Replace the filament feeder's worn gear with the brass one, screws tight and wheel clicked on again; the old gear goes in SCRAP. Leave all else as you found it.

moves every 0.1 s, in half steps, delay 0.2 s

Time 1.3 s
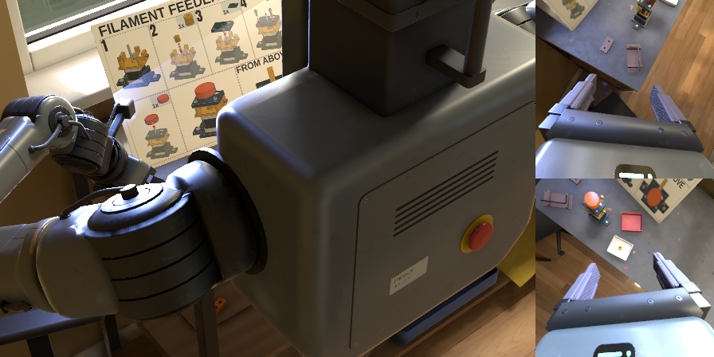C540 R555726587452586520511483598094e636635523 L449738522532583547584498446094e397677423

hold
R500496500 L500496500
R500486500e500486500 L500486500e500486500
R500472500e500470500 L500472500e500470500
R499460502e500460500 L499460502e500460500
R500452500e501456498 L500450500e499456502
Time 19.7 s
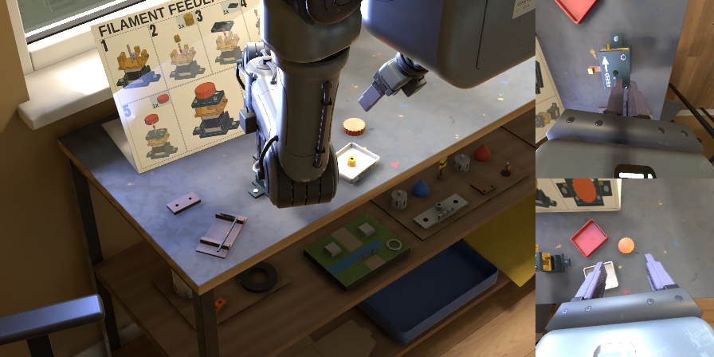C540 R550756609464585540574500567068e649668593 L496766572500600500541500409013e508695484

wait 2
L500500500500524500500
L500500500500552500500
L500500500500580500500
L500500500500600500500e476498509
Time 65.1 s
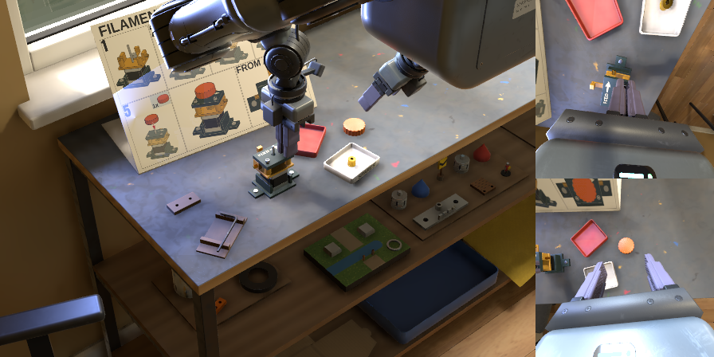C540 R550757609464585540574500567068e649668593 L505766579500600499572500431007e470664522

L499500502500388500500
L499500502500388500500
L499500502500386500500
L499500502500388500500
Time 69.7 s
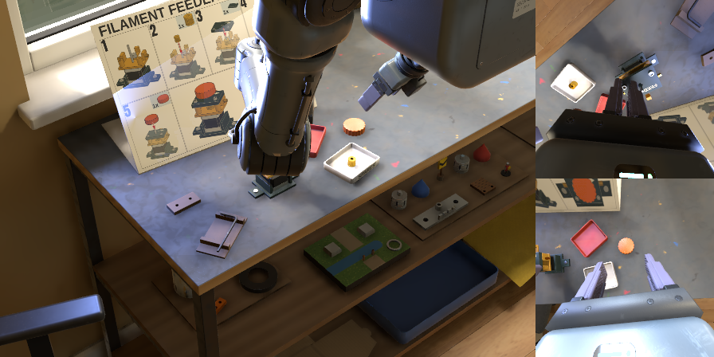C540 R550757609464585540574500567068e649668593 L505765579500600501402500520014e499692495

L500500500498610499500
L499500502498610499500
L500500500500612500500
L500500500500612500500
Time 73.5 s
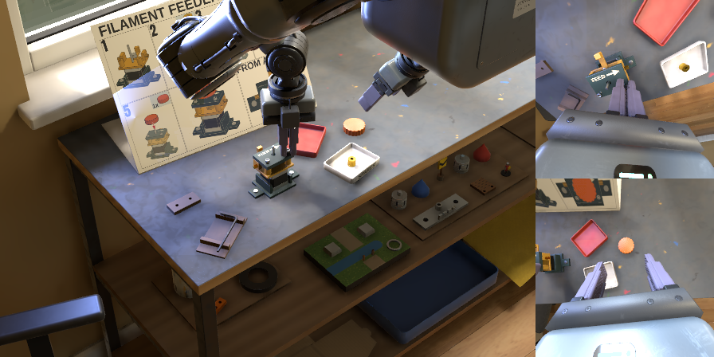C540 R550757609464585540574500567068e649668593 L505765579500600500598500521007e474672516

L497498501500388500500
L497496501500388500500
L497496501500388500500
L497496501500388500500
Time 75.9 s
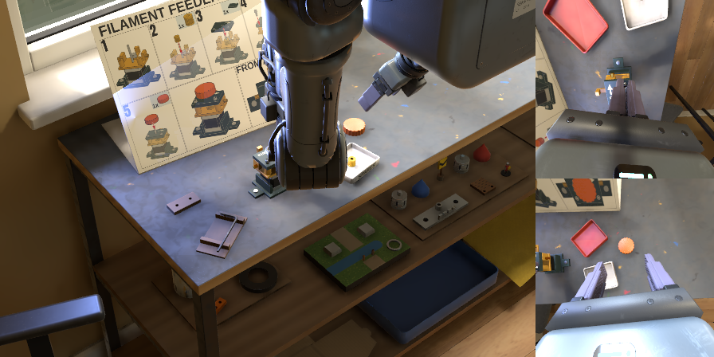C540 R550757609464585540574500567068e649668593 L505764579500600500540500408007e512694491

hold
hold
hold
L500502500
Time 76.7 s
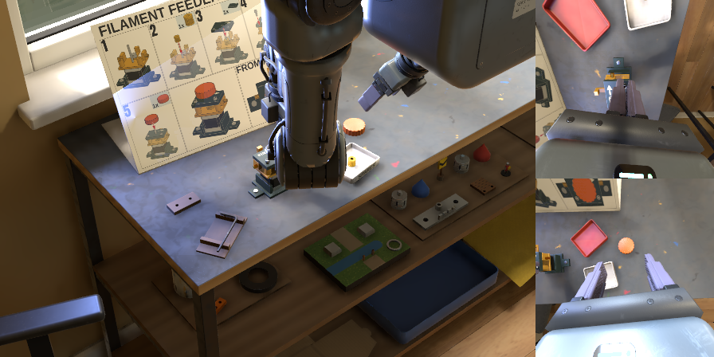C540 R550757609464585540574500567068e649668593 L505765579500600500542500409007e511694491

L500498500
L501488498
L501476498500504500500
L500466500502516501500
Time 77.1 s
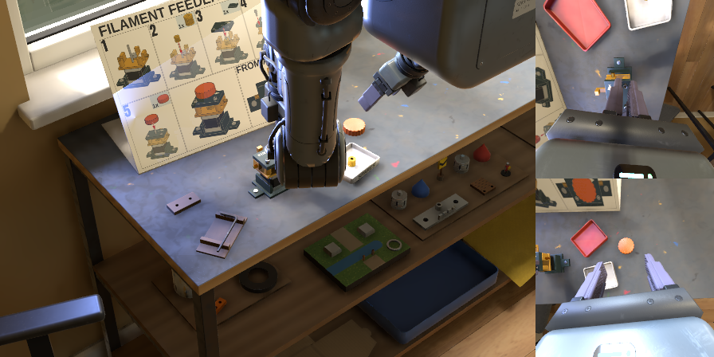C540 R550757609464585540574500567068e649668593 L505765579500600500542500409013e511694491

L497464501503532503500
L496476501506562506500
L493492502507588511500
L494500500506598513500
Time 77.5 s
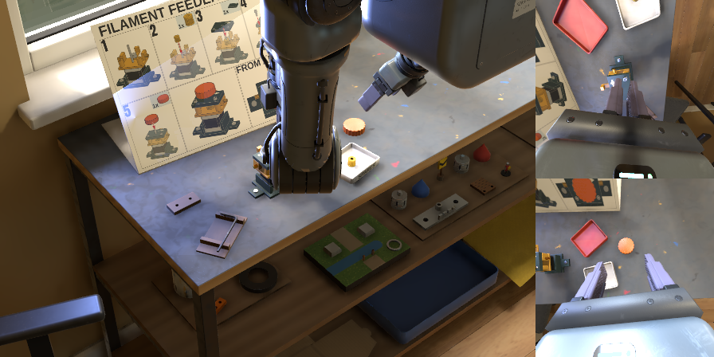C540 R550757609464585540574500567068e649668593 L505757580498600502524502403013e510694489

L493498502504600514500
L493498502503602518500e454498491
L493498502502600520540
L491500501499598521540
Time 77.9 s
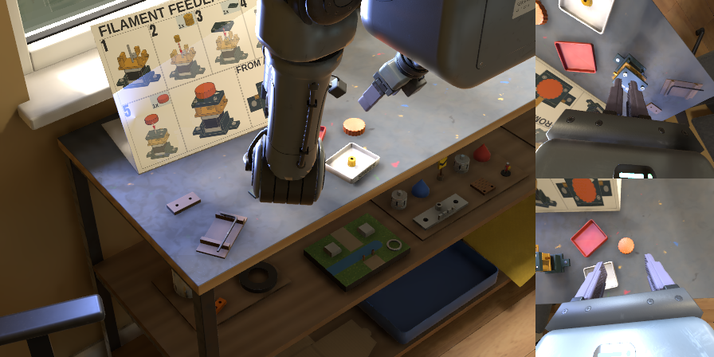C540 R550757609464585540574500567068e649668593 L504757580492599510450505413013e504695484

L495500503499598523540
L493498502496598524540
L492498499495598528540
L493498502494598530540
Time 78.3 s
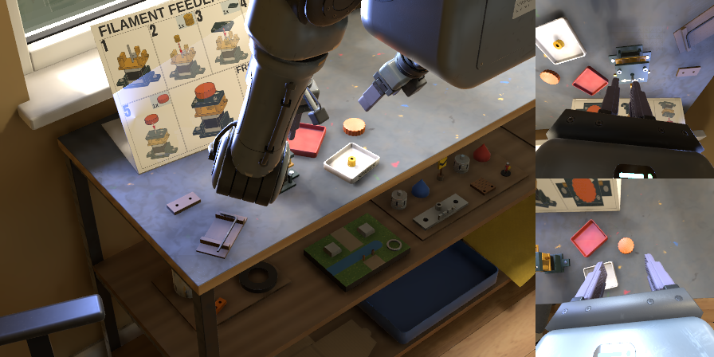C540 R550757609464585540574500567068e649668593 L502757580485597519404491473029e491693484

L493498502492596531532
L493498502489594532500e432456541
L494498500488594536500
L493498502487592538500
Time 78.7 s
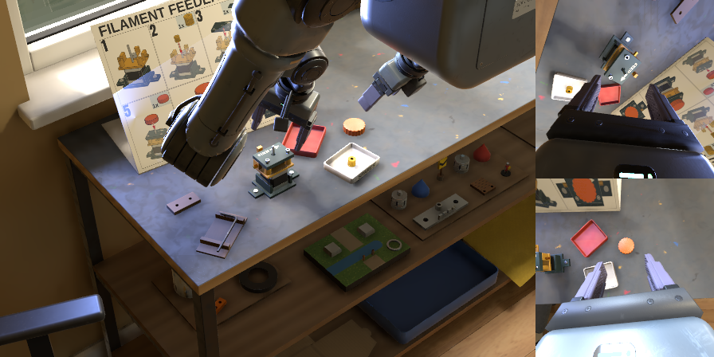C540 R550757609464585540574500567068e649668593 L500756580480594527416469545082e476687488

L496500501485592539500
L493498502484592541500
L493498502484590543500
L494498500480588546500
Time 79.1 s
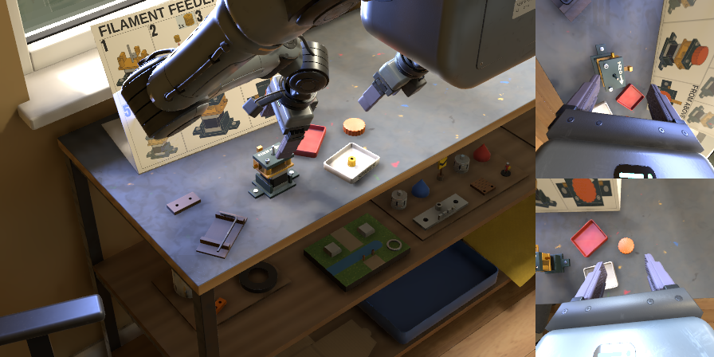C540 R550757609464585540574500567068e649668593 L499756580474590535479460589082e463675499

L496498501480586548500e491440566
L496498501480580546500
L494498500482570542500
L496498499486548529500
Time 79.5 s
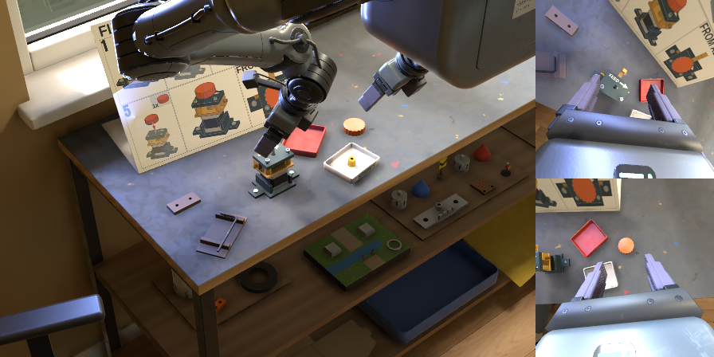C540 R550757609464585540574500567068e649668593 L498756581468585542552479583082e458662513

L498498499492528516500
L500500500495514509500
L500500500496506505500
L502500501499502502500
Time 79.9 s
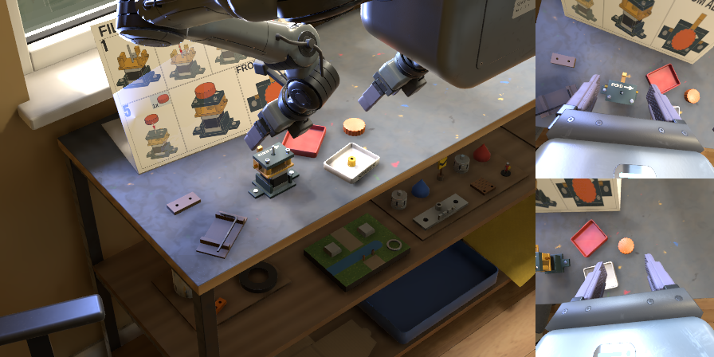C540 R550757609464585540574500567068e649668593 L497755580466582546579499562082e459654522

L500500500
hold
hold
L500512500
L500526500
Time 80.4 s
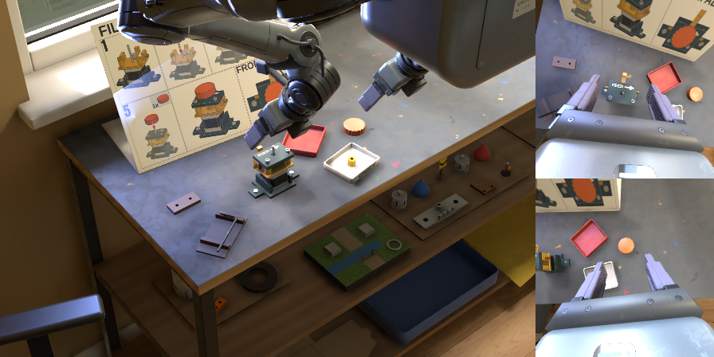C540 R550757609464585540574500567068e649668593 L497755581465582546580500560082e459654522

L502538501
L500544500
L500536500
L500522500501500498465
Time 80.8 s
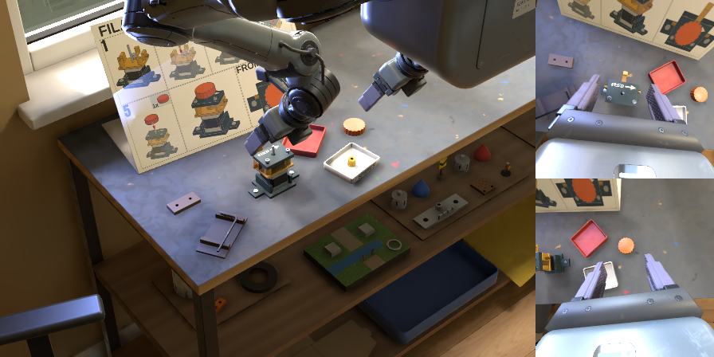C540 R550757609464585540574500567068e649668593 L497760581465582546580500560082e461655523

L500512500
L501506498
hold
L500500500
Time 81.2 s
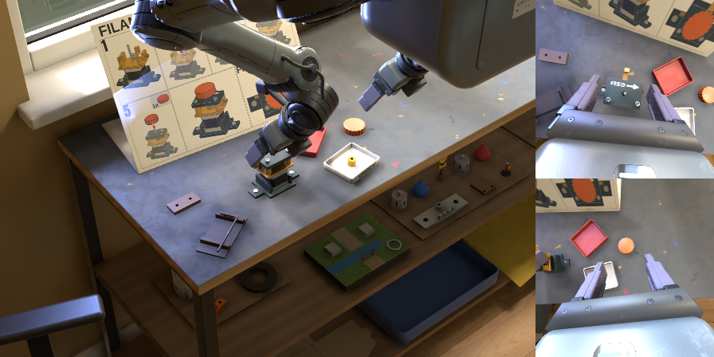C540 R550757609464585540574500567068e649668593 L497766581466582546580500560082e464657524

hold
hold
hold
hold
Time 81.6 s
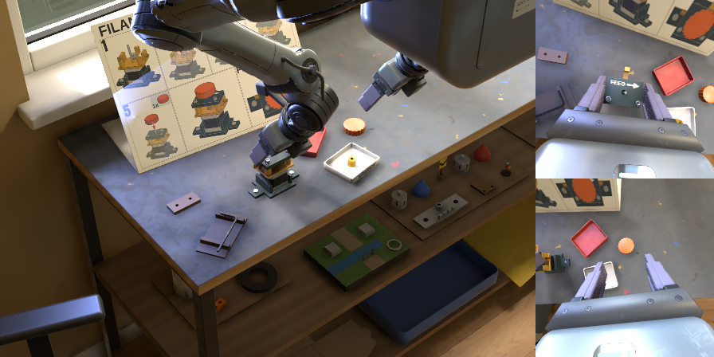C540 R550757609464585540574500567068e649668593 L497766581466582546580500560063e464657524

L500492500
L500482500
L500472500
R498500499500500500460 L498466499
R487500494500502500460 L496460499
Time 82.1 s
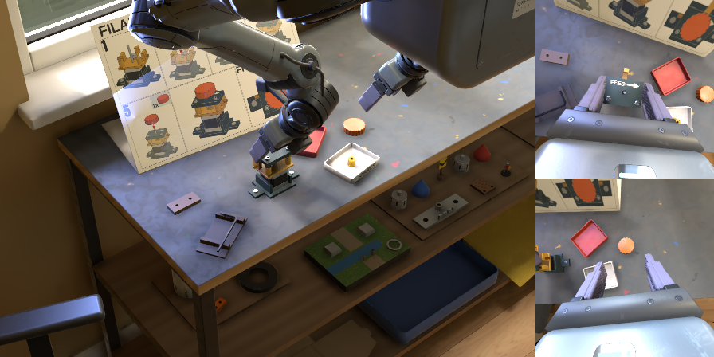C540 R550757609464585540574500567068e649668593 L497764581466582546580499560063e463656524

R473498485500502500460 L492458493
R448496472501502503500 L474470477e470478488
R425496460501504503500 L456488460
R403496449502504501462 L437498441
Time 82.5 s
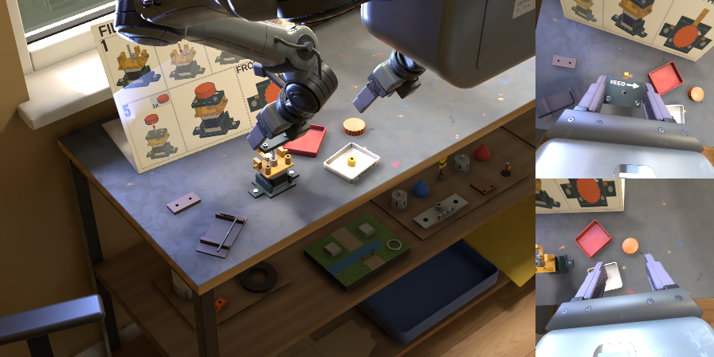C540 R546756607465584540575500566067e647669592 L495755579466582546580499560063e458653522

R393496441502504501500 L424498430
R389494440503506503500 L418498424e436460439
R391492441 L416500422e434472413
R395492442502504501500 L418500422e442476407
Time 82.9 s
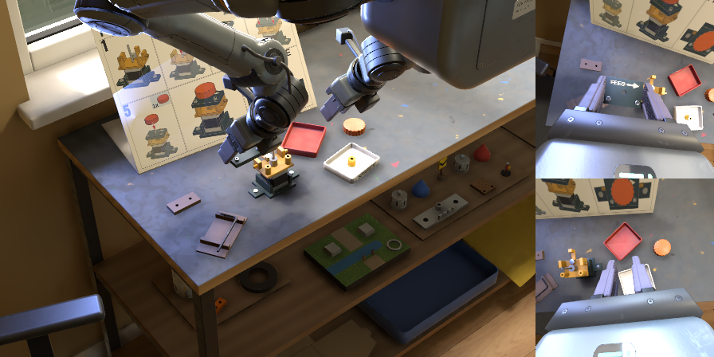C540 R524755595465583542577500564028e630680589 L481754566466582546580500560063e448645516

R404494447502504501500 L426498431e454478411
R425498460502504501500 L440498446e468484426
R451502471 L457500458e478488444
R475508485 L477500475e487494462
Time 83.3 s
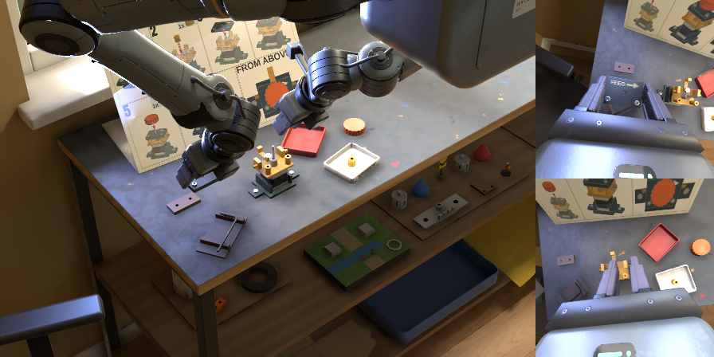C540 R502754583465582545579500561023e606685585 L464754550466582545579500561063e435639496

R491514497 L487500487e494502473
R500512500 L494502494e498506480
R500506500 L495502496e499506485
Le499504491
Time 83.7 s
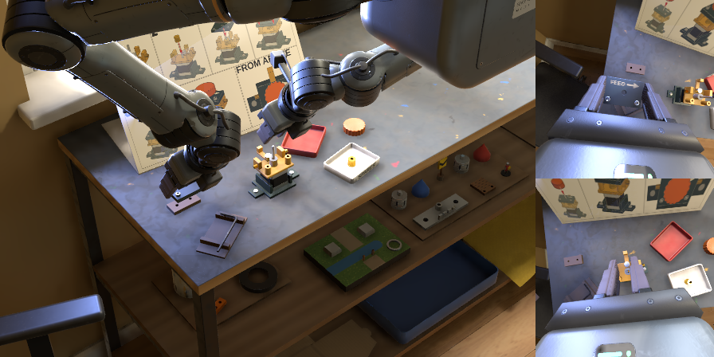C540 R497756581466582545580500560023e598686581 L459754545466582546580500560063e432638486

R500502500
hold
hold
R500508500
R500518500
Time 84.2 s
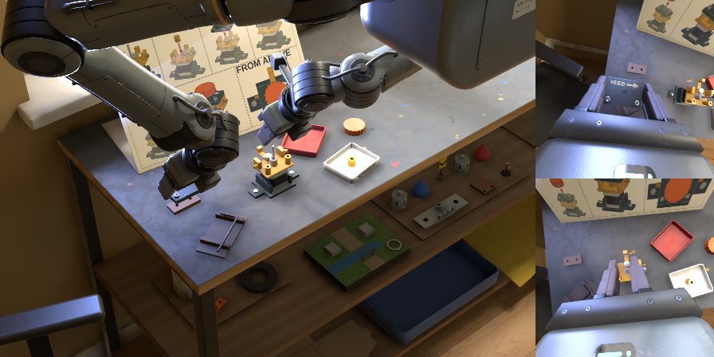C540 R497757580466582545580500561023e598687581 L458754544466582546580500560063e431639484

R501530498
R501538498
R500540500
R500534500
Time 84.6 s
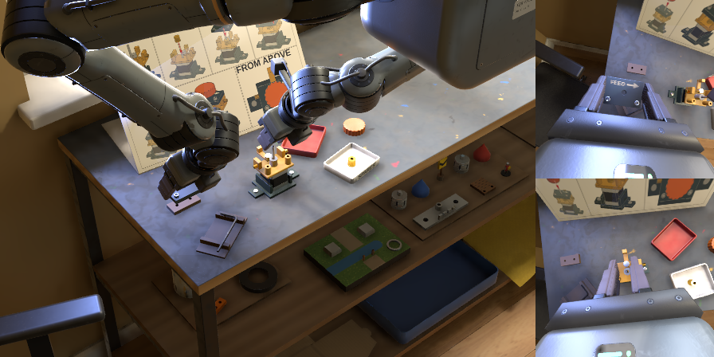C540 R497760580466582545580500560023e597687580 L458754545466582546580500560063e431639484

R500522500
R502514501502500501478
hold
R500502500
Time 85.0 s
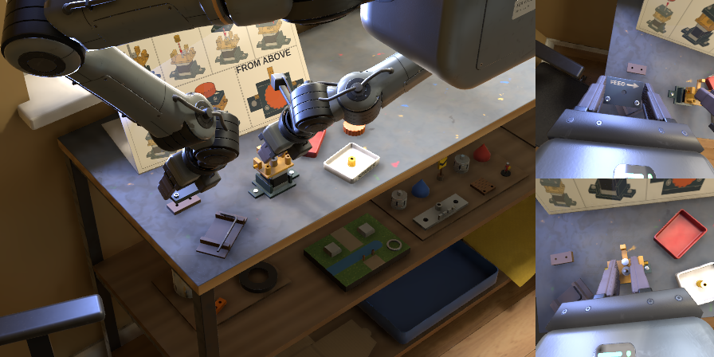C540 R497768580466582545580500560023e595688577 L458754544466582546580500560063e431639484

R500502500
hold
hold
R500492500
R500482500
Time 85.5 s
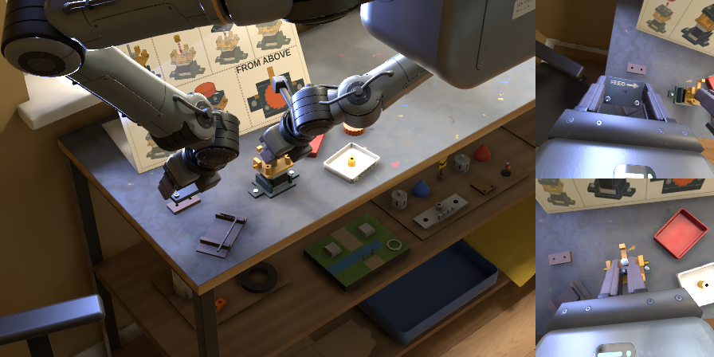C540 R497769580465582546580500560015e595688577 L458754545466582546580500560063e431639484

R500466500
R500456500
R498458499
R500464500
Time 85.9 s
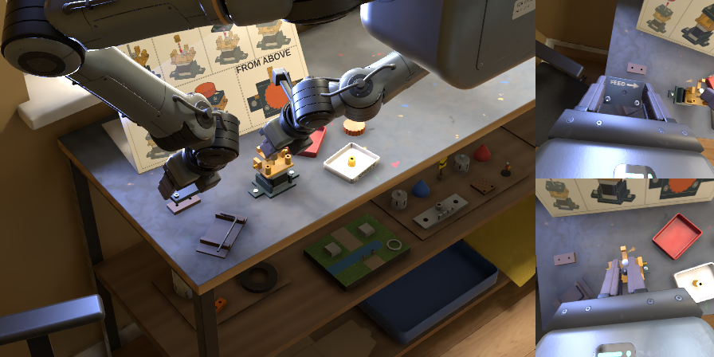C540 R497763580465582546580500561015e596688579 L458754544466582546580500560063e431639484

R500474500
R498486499
R500494500
R500496500
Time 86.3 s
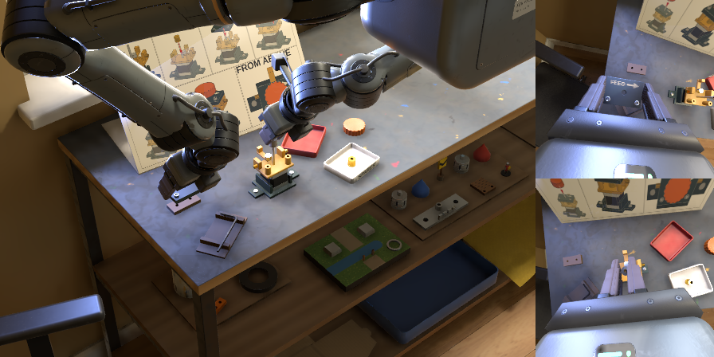C540 R497756580465582546580500560015e597686582 L458754545466582546580500560063e431639484

hold
hold
hold
R504500512498498499500
R512500527498494499500
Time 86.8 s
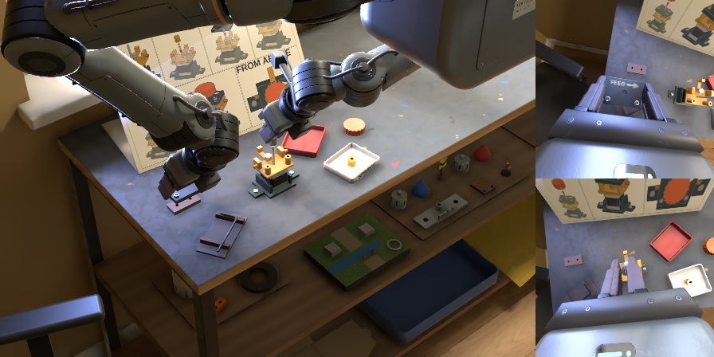C540 R497756580465582546580500560015e597686582 L458754544466582546580500560063e431639484

R525500552500488500500e552498509
R535500573499482502500
R546500591499478502500
R549502599500476500500
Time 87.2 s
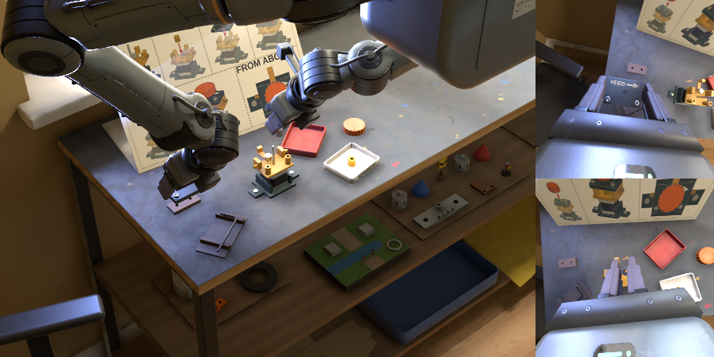C540 R500756589463582543575500566015e604686584 L458754544466582546580500560063e431639484

R541518585500480500500
R530538563500486500500
R516560535500492500500
R507576517499496502500e482512485
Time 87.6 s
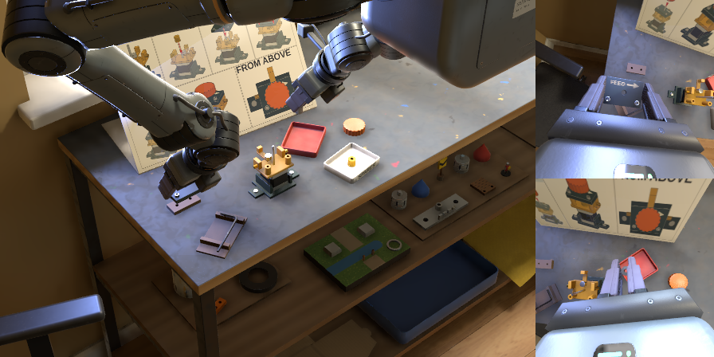C540 R510759608456582537564500577015e619683589 L458754545466582546580499560063e431639485

R503578503
R503570499
R499546502
R499526502
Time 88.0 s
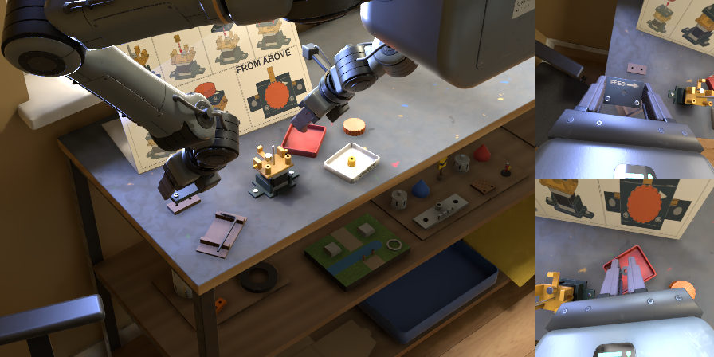C540 R512775611455582535562501578015e616684587 L458754544466582546580500560063e431639485

R501514498
R501506498
hold
R500500500
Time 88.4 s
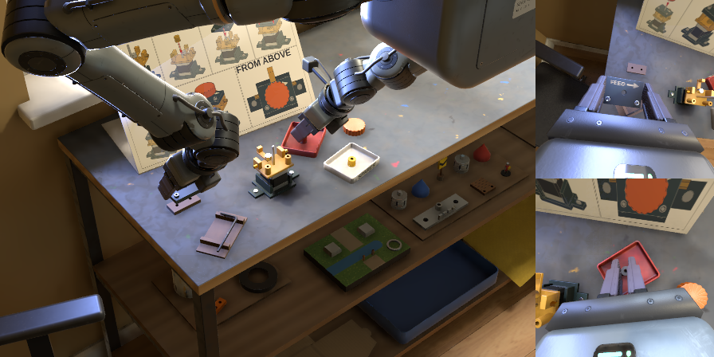C540 R512780611455582535562501578015e612685585 L458754544466582546580500560063e431639485

hold
hold
R500500500501500498511
hold
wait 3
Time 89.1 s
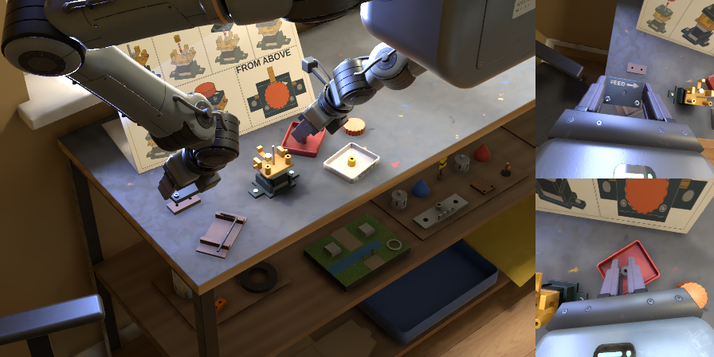C540 R512780611455582535562500578015e612685585 L458754544466582546580500560063e431639485

hold
hold
hold
R500494500
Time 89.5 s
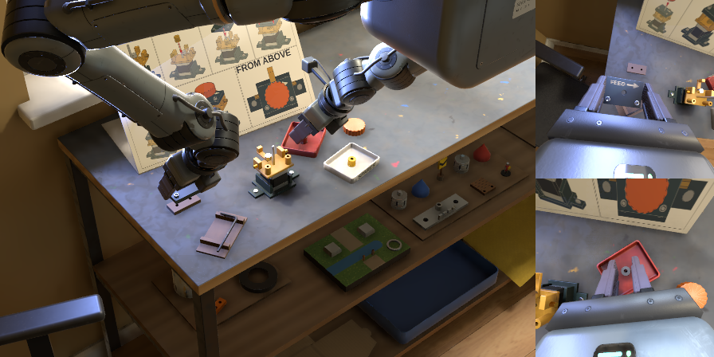C540 R512780611455582535562500578026e612685585 L458754544466582546580500560063e431639485

R500484500
R502468501
R505452497
R514454490
